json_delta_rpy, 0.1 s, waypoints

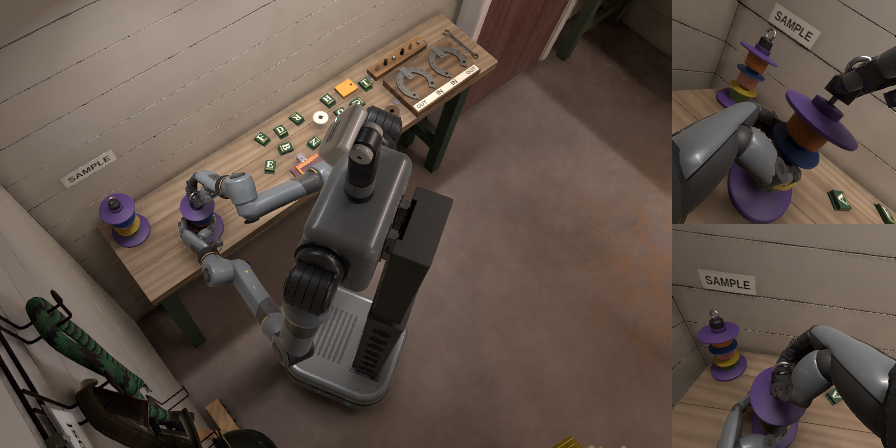R 532 -7 209, 37 36 -86, 77 -64 7, 24, tips 17 26 123, 25 67 125, 6 67 124, -14 43 56. L 534 -1 83, 23 -91 -34, -97 -24 -1, 48, tips 18 -14 123, 26 -79 125, 6 -79 124, -16 -88 121. Base. Camera -88 600 1685, 13 -42 -90, -93 -37 4

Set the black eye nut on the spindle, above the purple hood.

{"right": {"position": {"x": 0.1, "y": -0.9, "z": -6.1}, "rotation": {"roll": 0.1, "pitch": 0.1, "yaw": 0.0}, "grip": 0.11, "thumb": {"thumb_x": 0.5, "thumb_y": 3.0, "thumb_z": -0.5}, "index": {"index_x": 0.0, "index_y": -1.8, "index_z": -0.5}, "middle": {"middle_x": 0.0, "middle_y": -0.9, "middle_z": -0.5}, "ring": {"ring_x": 0.1, "ring_y": 0.0, "ring_z": -0.1}}, "left": {"position": {"x": -0.8, "y": -0.9, "z": -5.8}, "rotation": {"roll": 0.5, "pitch": 0.6, "yaw": 0.2}, "grip": 0.35, "thumb": {"thumb_x": 2.2, "thumb_y": -42.0, "thumb_z": -13.8}, "index": {"index_x": -2.0, "index_y": 26.2, "index_z": -6.0}, "middle": {"middle_x": 0.0, "middle_y": 16.0, "middle_z": -3.9}, "ring": {"ring_x": 0.0, "ring_y": 5.9, "ring_z": 0.0}}}
